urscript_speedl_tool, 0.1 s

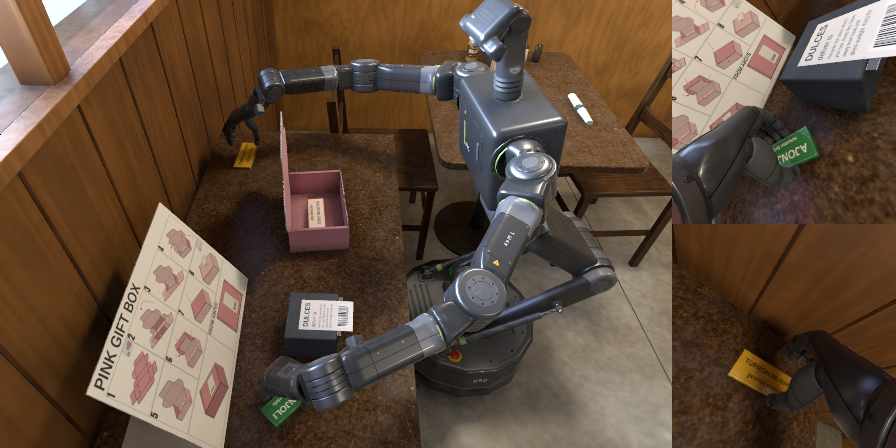R -302 833 1248, -1 100 0, -100 -1 7, 68, tips 15 5 125, 21 88 126, 4 88 125, -13 89 122, -27 90 109. L -93 884 423, -3 100 -2, 77 1 -64, 48, tips 15 -11 124, 21 -73 125, 4 -75 125, -13 -76 121, -27 -74 109. Base. Camera 899, 0 70 72, 100 0 0

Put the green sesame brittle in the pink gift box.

speedl(in_tool([0.000, 0.000, 0.000, 0.00, 0.00, 0.00]), a=5) # right
rq_move(75) # right
set_thumb([0.000, 0.000, 0.000]) # right
set_index([0.000, 0.000, 0.000]) # right
set_middle([0.000, 0.000, 0.000]) # right
set_ring([0.000, 0.000, 0.000]) # right
set_little([0.000, 0.000, 0.000]) # right
speedl(in_tool([0.000, 0.000, 0.000, 0.00, 0.00, 0.00]), a=5) # left
rq_move(173) # left
set_thumb([0.002, -0.044, -0.003]) # left
set_index([0.000, 0.034, -0.004]) # left
set_middle([0.000, 0.044, -0.004]) # left
set_ring([0.000, 0.000, 0.000]) # left
set_little([0.000, 0.024, 0.001]) # left
set_base([0.000, 0.000, 0.00])
